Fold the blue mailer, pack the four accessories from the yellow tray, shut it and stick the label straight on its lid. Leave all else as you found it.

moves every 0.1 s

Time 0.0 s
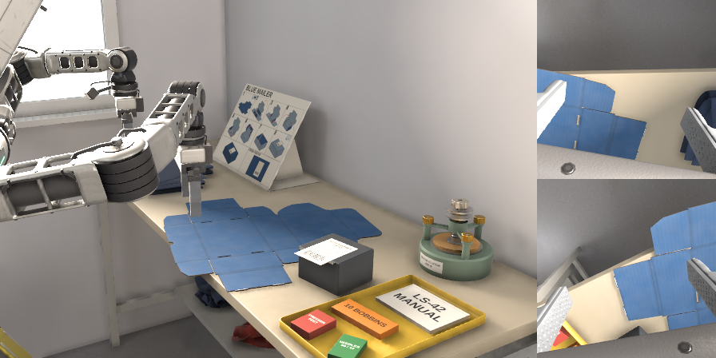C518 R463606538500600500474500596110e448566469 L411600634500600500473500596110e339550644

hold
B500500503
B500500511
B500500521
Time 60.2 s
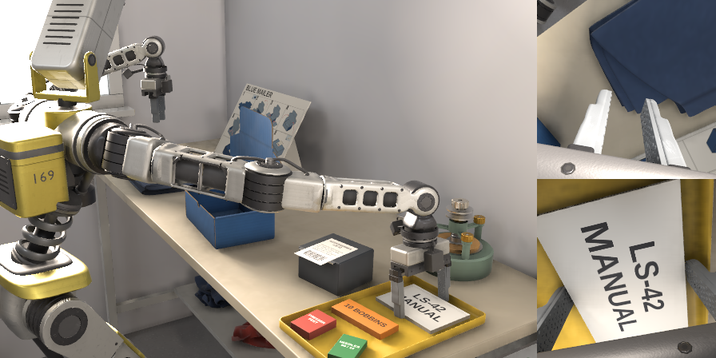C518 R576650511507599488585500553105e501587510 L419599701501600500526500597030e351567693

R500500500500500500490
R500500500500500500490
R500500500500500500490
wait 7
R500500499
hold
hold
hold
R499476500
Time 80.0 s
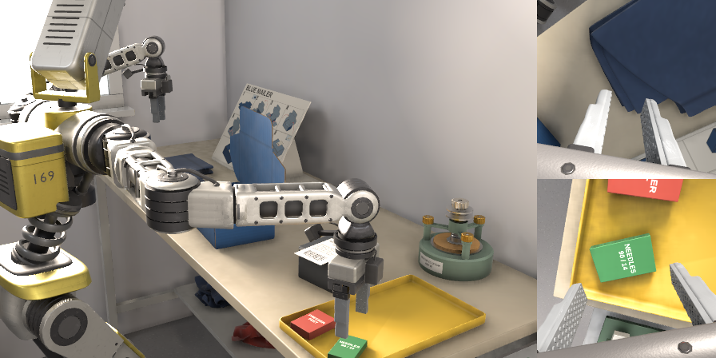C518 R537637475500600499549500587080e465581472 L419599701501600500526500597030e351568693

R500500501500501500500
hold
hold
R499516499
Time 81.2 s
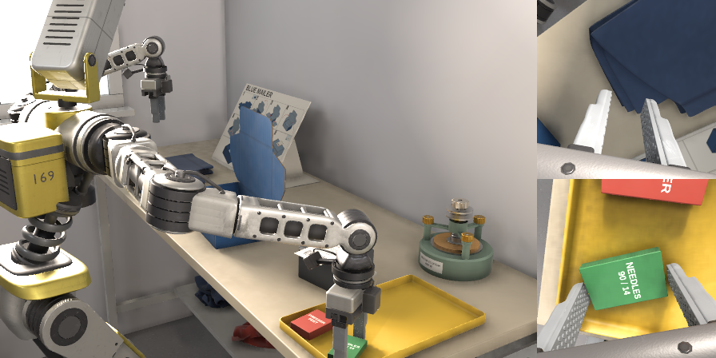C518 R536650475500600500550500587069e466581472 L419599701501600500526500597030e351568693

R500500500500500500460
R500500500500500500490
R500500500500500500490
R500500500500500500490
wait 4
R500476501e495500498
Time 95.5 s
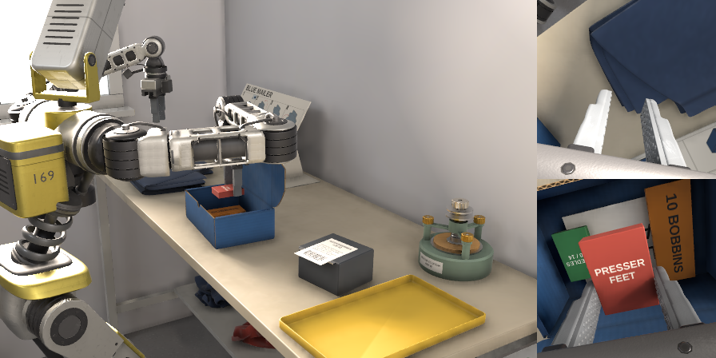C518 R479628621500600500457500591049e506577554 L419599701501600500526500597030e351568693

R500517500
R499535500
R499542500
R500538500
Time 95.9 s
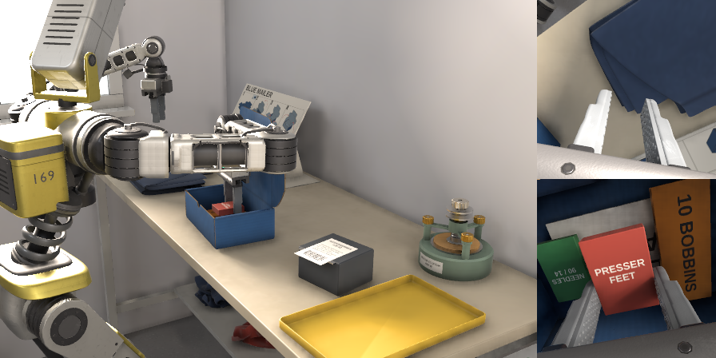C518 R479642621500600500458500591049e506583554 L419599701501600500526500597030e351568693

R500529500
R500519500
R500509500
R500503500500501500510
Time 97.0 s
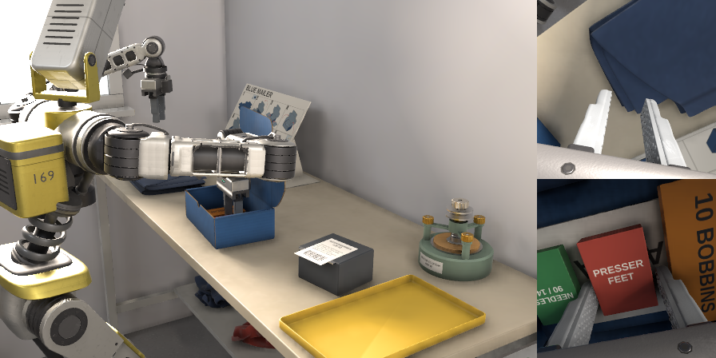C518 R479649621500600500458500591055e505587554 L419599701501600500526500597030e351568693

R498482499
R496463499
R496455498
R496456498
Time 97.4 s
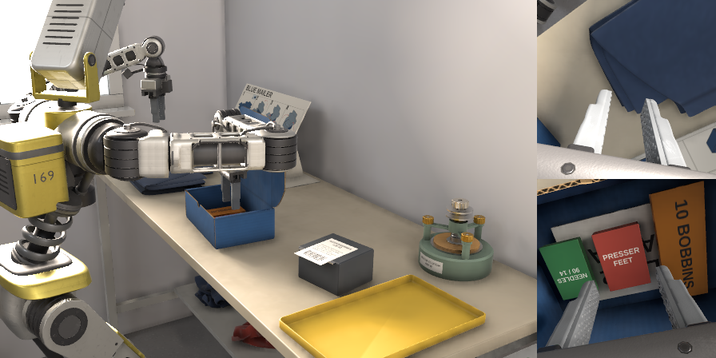C518 R477634620500600500458500591055e506582554 L419599701501600500526500597030e351568693

R496456498
R496459498
R497475499
R499492500
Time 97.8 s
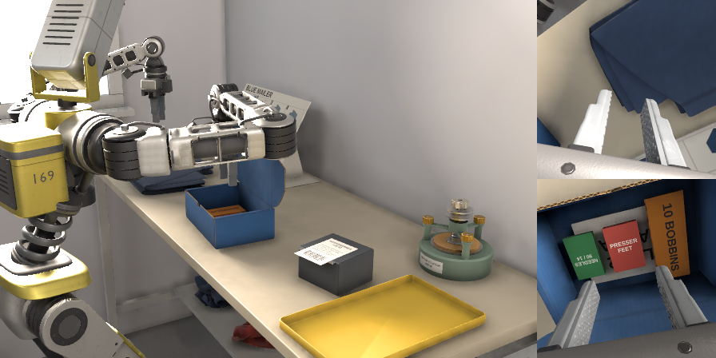C518 R476620619500600500458500591055e506574554 L419599701501600500526500597030e351568693

hold
hold
B499500499
B495500490
B488500475
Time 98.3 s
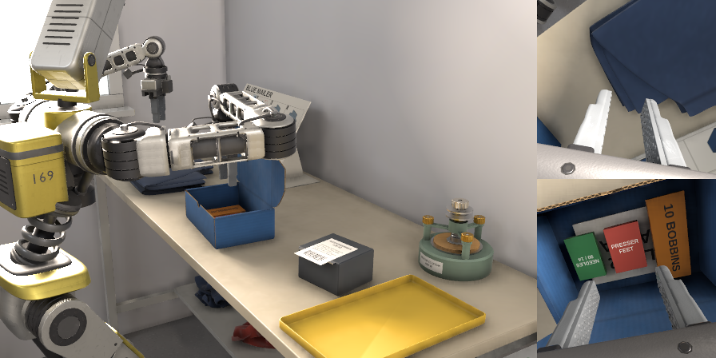C518 R476620618500600500459500591055e505574553 L420599701501600500526500596030e352568693

B479501458
R500499498 L501499498 B472501445
B469502437
R500500499 B468502435
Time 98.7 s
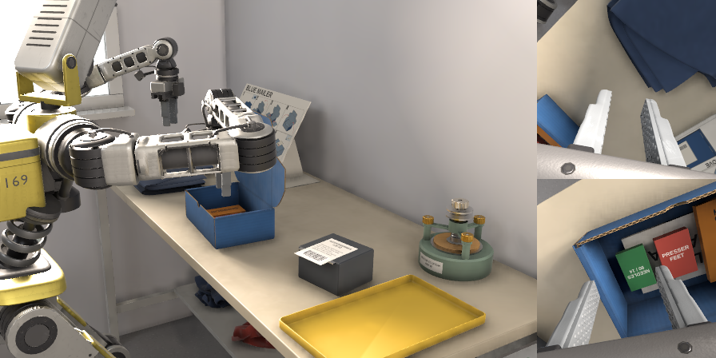C518 R474620596500600500473500596055e492574527 L432598686501600500541500591030e363568689

B470502438
B474501448
B481501462
B490501479
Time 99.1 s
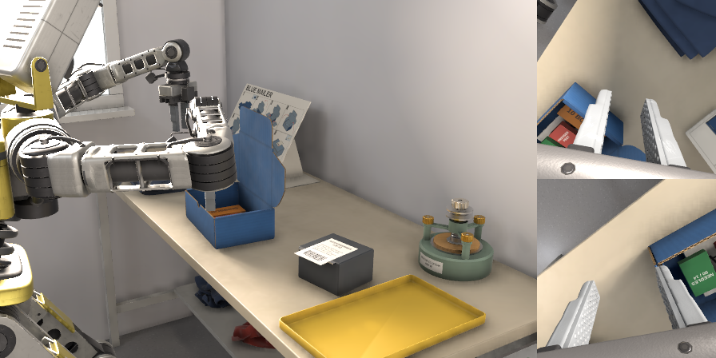C518 R468620575500600500489500599055e475574504 L440598670501600500555500584030e373568684

L500501502
R501500502 L500501502
hold
hold
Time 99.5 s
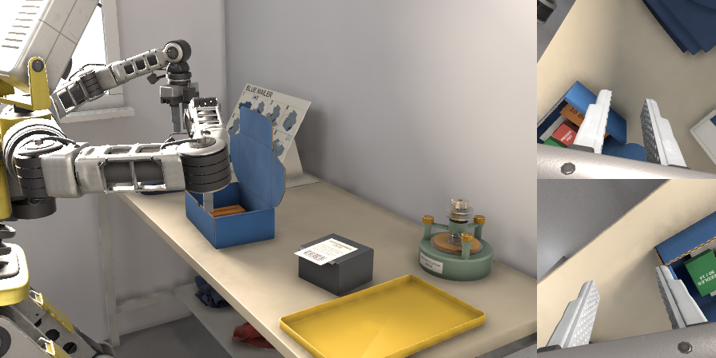C518 R468620574500600500490500600055e474574503 L441599670501600500556500583030e374568684

hold
hold
R510489502502512503479 L510501488492510493504
R519479503503525506500 L521501476483519487500
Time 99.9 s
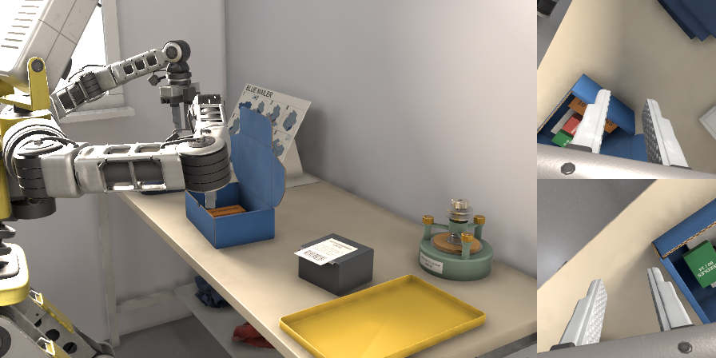C518 R469619574499600501497499600040e474574502 L443599668505600495560501580032e374569684

R524474504504530508500 L528501474480523484500
R524474504504530508500 L532501481480523484500
R524475504504530508500 L539501498482520486500
R524476505504529507500 L545500515486516489500
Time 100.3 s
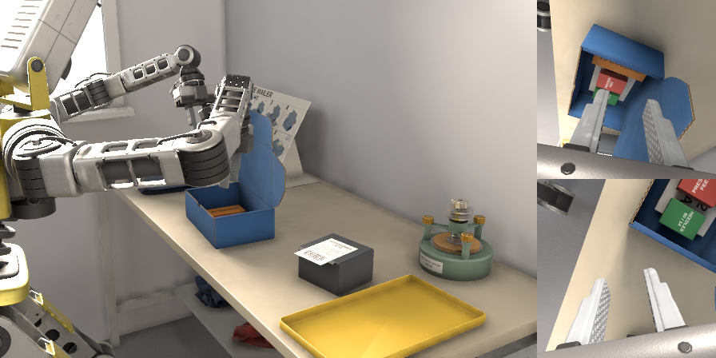C518 R481606576488599511546496589034e474571502 L459599662520589460585504552034e379575683

R524481506503525506500 L541501521490511492500
R523486506503521505500 L533501520493507494500
R523488507503519504500 L527500520495506495500
R531490511503520505500 L518500513
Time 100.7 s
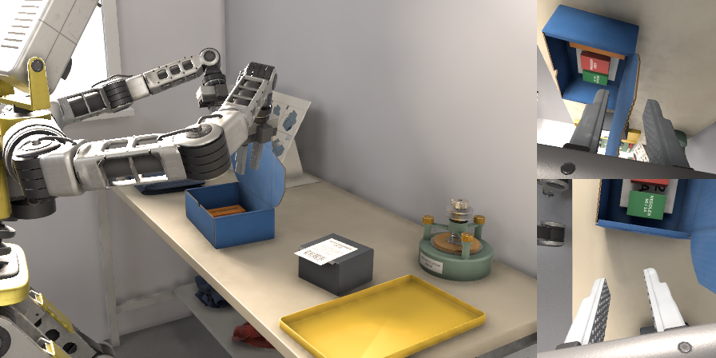C518 R491600579485597520572497569034e474569504 L473599670522583448591502541034e395574675

R541492514503522506500 L507500505500501499500
R547495517503522505500
R547497518502521504500
R532499512501514503500
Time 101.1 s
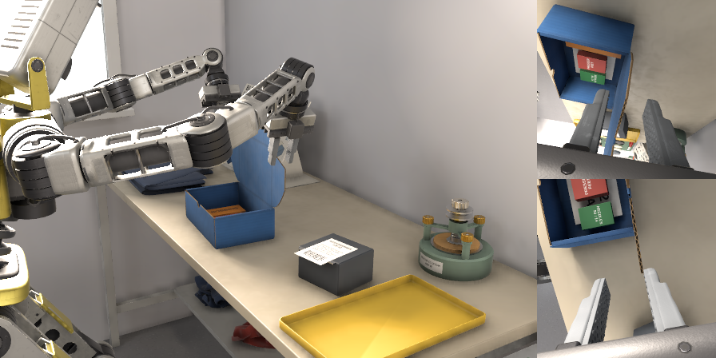C518 R510598586484595528590502543034e474567517 L474599671522583448591501541034e397574673

R513500504
R502500500501501499500
hold
R500501500
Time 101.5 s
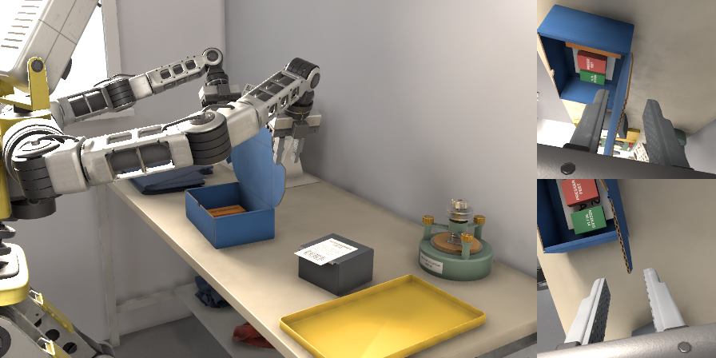C518 R512598586485594529591502541034e474567519 L474599671522583449591501541034e397574673

hold
hold
hold
R500500501
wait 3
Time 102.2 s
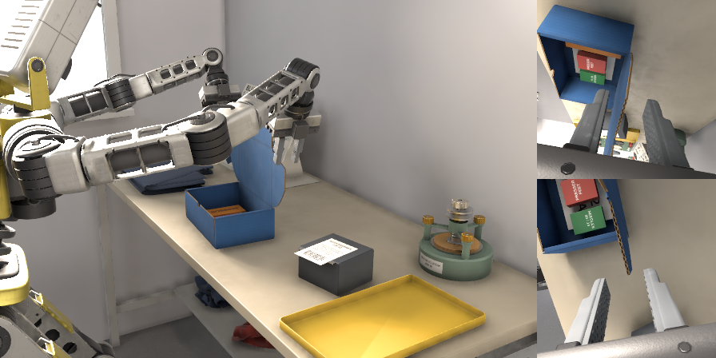C518 R512598587485594529591502541034e474567519 L474599671522583449591501541034e397574673

R498514504 L503512492
R496527508 L506524485e496510504
R496529508 L507525485e496510503
R497521506500500499466 L504518489500500500466e498511502
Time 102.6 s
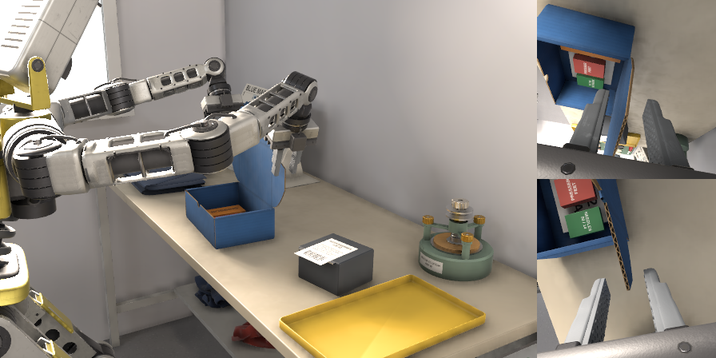C518 R511606589485594529591502541034e474571519 L476607666522583449591502541034e396577674

R498511504 L502510494e499508501
R499504501500500500500 Le501502499
hold
R499501500500502500500 L499500499500498500500
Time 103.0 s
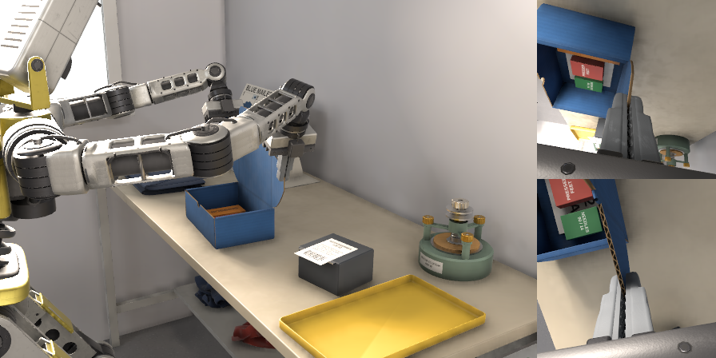C518 R510609590486595529591501541002e474572518 L476609665522583449591501541002e396579674

R494501499501511499500 L495500496500489499500
R488501498501520498500 L490500493501479498500
R484501498502526498500e499497468 L488501490501474497500
R482502498502529498500e498496470 L487502488500472497500e456501519
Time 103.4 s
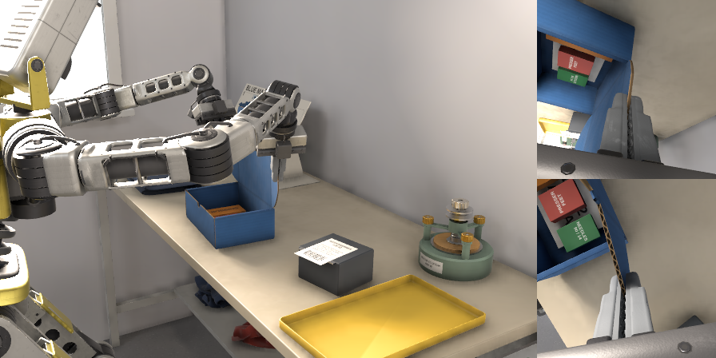C518 R506609589497594533599498516002e475572509 L473609663538583458577498564002e382582682

R480502499503531497500 L487502486500470496500
R480503500504532497500 L487503485500469495500
R481503503504531497500 L488503483500470495500
R482503505505531497500 L491503483499470495500
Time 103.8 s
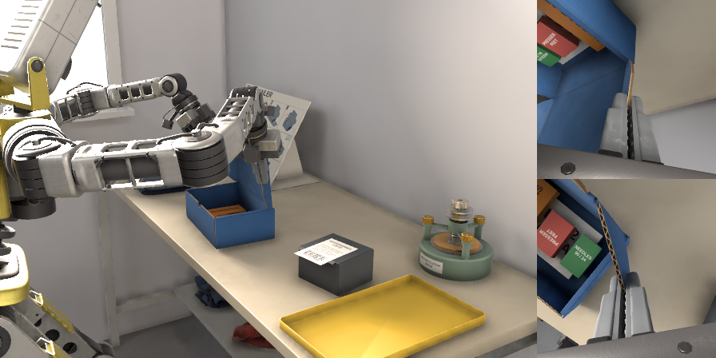C518 R499610588515592535597493476002e473571500 L468610658557579478544493589002e367581686

R483504506505531498500 L493504482498470495500
R484504507506531498500 L495504482498470495500
R485504508506531498500 L497505482497471495500
R485505509507531498500 L498506482497471494500
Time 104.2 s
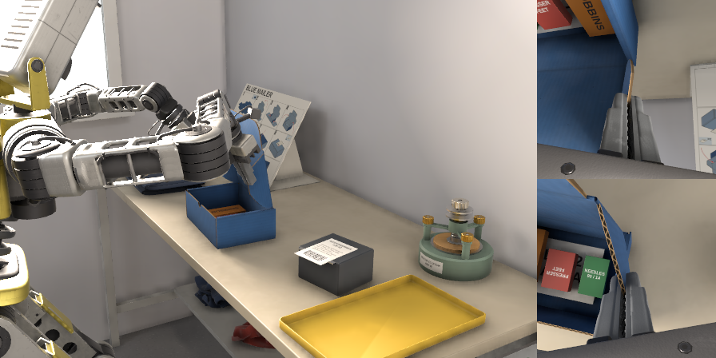C518 R491612591537588530571494430002e474569503 L464611649568573509494494600002e369582686

R485507509509528495500 L497508483498472491500
R485509508510525492500 L496511484499475487500
R486514503511517487500 L494515487502483483500e517516494
R488518498511507481500 L490519492507494479500e501520496
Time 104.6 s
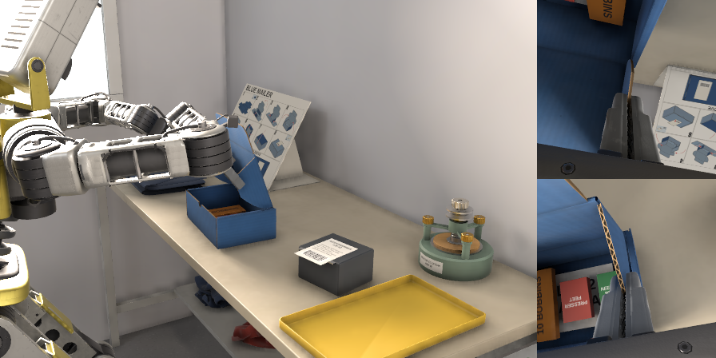C518 R485616594558577527541500409002e475571511 L463615643575557534459500591002e379587683

R489517495508500481500 L489518495508500481500e491522499
R493509497504499490500 L492511497505501490500e494512500
R498503500
hold
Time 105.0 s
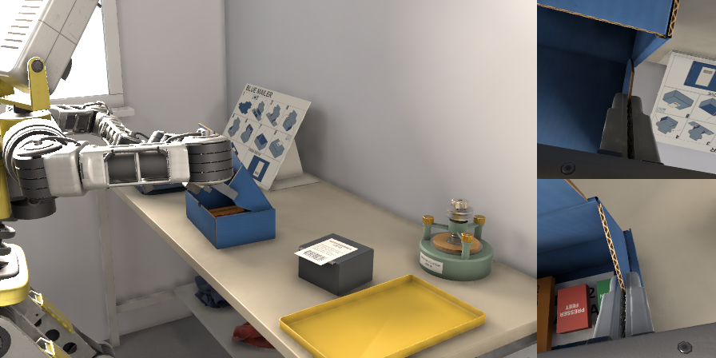C518 R482620593571563532541500409002e475575511 L459620641584540538459500591002e377593683

hold
R500500500499500500514
hold
hold
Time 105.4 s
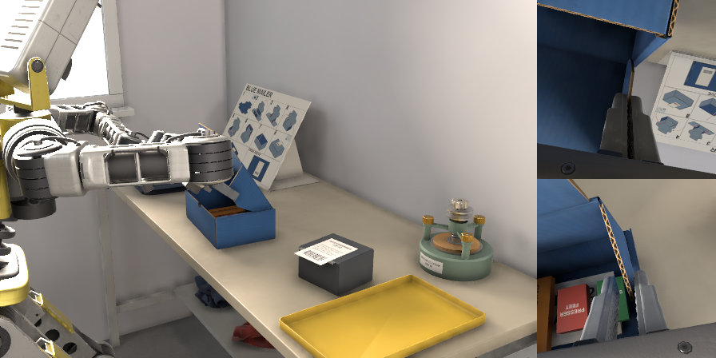C518 R482620593571563532541500409016e475575512 L459620641584540538459500591002e377593683

hold
R497494499498500505500
R489479495493500516500e498479495
R486468489488496522500
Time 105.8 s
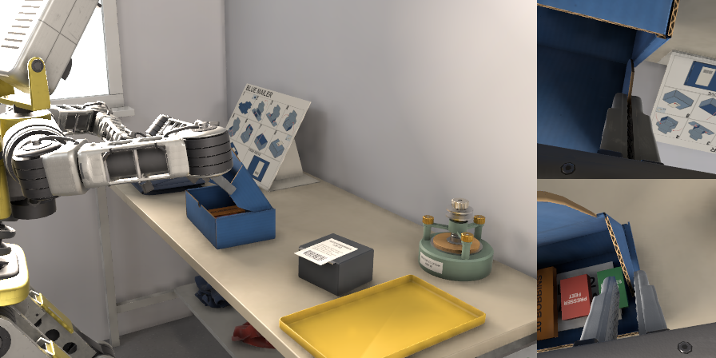C518 R479614591561575528542500409016e475571511 L459620641584540538459500591002e377593683

R493467484485485517500
R503473481484474510500
R510476480485470506500
R512477484486469504538
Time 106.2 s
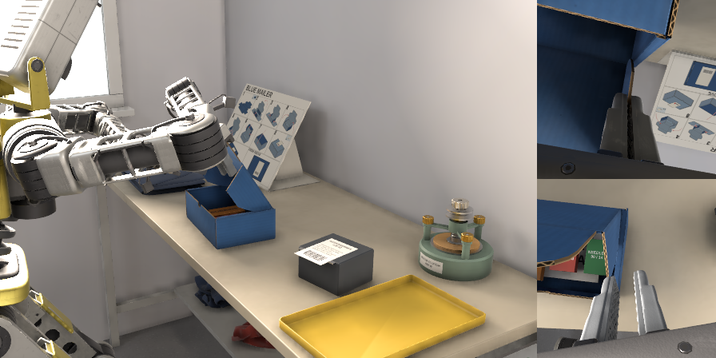C518 R480602583539588527572489432017e472563500 L459620641584540538459500591002e377593683

R514477492486468504500
R515477500486468504500
R516478506486468503500
R515478510486468503500
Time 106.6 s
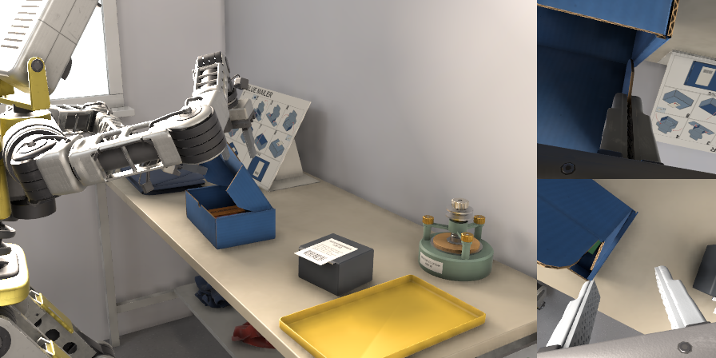C518 R487593584521595522596484476054e472560501 L459620641584540538459500591002e377593683

R514478514486468503500 L500501500499500501500
R508481521487469503500
R497489535488474502500
R486495546490479501500
